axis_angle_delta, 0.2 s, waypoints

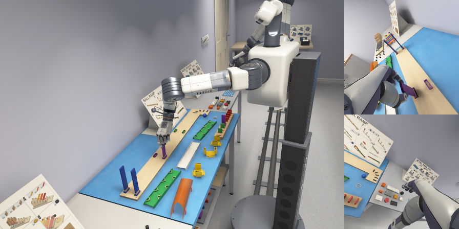R 408 -473 334, 0 0 -100, 100 0 0, 96, tips 15 -12 123, 21 106 124, 4 106 125, -13 107 122, -28 104 102. L 513 342 102, 0 2 -100, 21 -98 -1, 12, tips 15 -28 124, 15 -66 125, 6 -45 63, -10 -43 56, -22 -42 51. Base. Camera -291 1254 842, 56 -71 -42, -81 -58 -9

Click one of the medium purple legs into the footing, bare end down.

right position: 0.1 0.1 0.0
left rotation: -0.57 0.78 -0.24 0.2; gripper: 0.0; thumb: 0.0 -1.1 -0.3; index: 0.2 1.2 -0.3; middle: 0.0 0.1 0.0; ring: 0.1 0.1 0.1; little: 0.0 0.0 0.0
base: 0.0 0.0 0.0
